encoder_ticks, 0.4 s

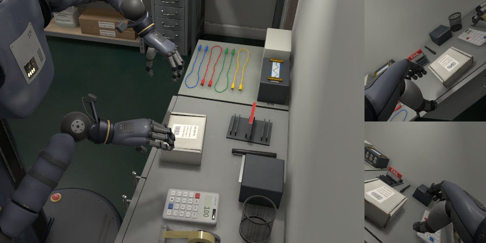R joints 10 35 -42 140 -10 -67 54, 449 -82 146, 47 24 -85, 85 12 51, 70, tips 15 4 125, 21 89 125, 4 89 125, -13 90 122, -28 91 109. L joints 36 69 -41 138 54 -64 49, 428 193 174, 2 -19 -98, -95 29 -7, 70, tips 15 -5 124, 21 -89 126, 4 -89 125, -12 -90 121, -27 -91 109. Torso joints 700. Camera 592 -794 883, -8 74 -67, 99 10 0
2164,2444,1566,3639,1930,1286,2662,70,15,4,125,21,89,125,4,89,125,-13,90,122,-28,91,109,2463,2832,1577,3615,2662,1314,2606,70,15,-5,124,21,-89,126,4,-89,125,-12,-90,121,-27,-91,109,700

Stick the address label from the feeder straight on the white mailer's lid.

2164,2444,1566,3639,1929,1285,2662,70,15,4,125,21,89,126,4,89,125,-13,90,122,-28,90,108,2451,2858,1587,3624,2663,1339,2609,70,15,-5,124,21,-90,126,4,-89,125,-12,-90,121,-28,-91,109,700
